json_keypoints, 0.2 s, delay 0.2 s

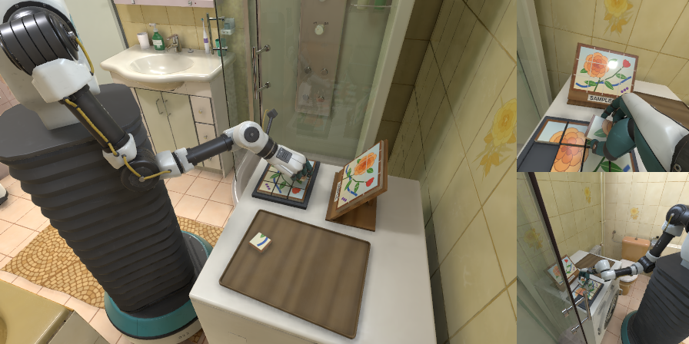R 535 -346 69, 44 9 -89, 45 -89 13, 28, tips 15 16 124, 15 74 125, 6 45 63, -10 42 56, -22 42 51. Base. Camera 108 -892 674, 34 67 -66, 88 -48 -4
{"arm": {"points": [482.1, -357.7, 175.9, 523.9, -325.2, 65.6, 545.3, -367.6, 71.7], "thumb": [15.3, 16.5, 124.1], "index": [14.7, 74.1, 125.2], "middle": [6.4, 44.7, 62.8], "ring": [-9.9, 41.9, 56.2], "little": [-21.6, 41.6, 50.7]}, "base": [0.0, 0.0, 0.000]}

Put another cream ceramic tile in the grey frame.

{"arm": {"points": [523.6, -275.2, 161.0, 563.4, -241.8, 51.6, 584.4, -266.7, 56.6], "thumb": [16.2, 31.6, 121.6], "index": [16.4, 59.3, 122.4], "middle": [6.4, 44.8, 62.7], "ring": [-10.4, 41.4, 56.8], "little": [-21.1, 41.2, 50.9]}, "base": [0.0, 0.2, 0.000]}
